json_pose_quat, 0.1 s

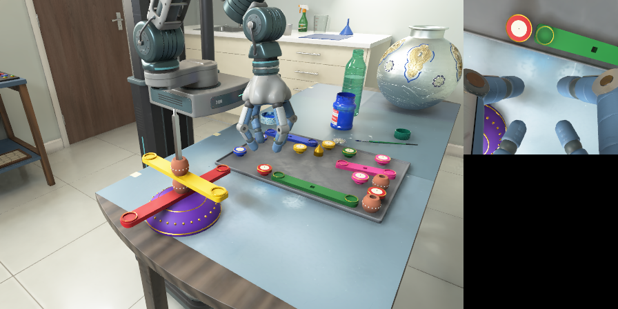R 499 -173 144, 12 -3 -99, 92 -38 12, 57, tips 0 -38 157, 38 0 157, 0 38 158, -38 0 158. Base. Camera 913 -748 458, -61 66 -45, 73 68 -1
{"arm": {"position": [0.499, -0.173, 0.144], "rotation": [0.046, 0.831, 0.553, 0.039], "gripper": 0.057, "thumb": [0.000, -0.038, 0.157], "index": [0.038, 0.000, 0.157], "middle": [0.000, 0.038, 0.158], "ring": [-0.038, 0.000, 0.158]}, "base": [0.000, 0.000, 0.000]}

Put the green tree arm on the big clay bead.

{"arm": {"position": [0.547, -0.132, 0.120], "rotation": [0.020, 0.872, 0.489, 0.021], "ring": [-0.037, 0.000, 0.158]}}
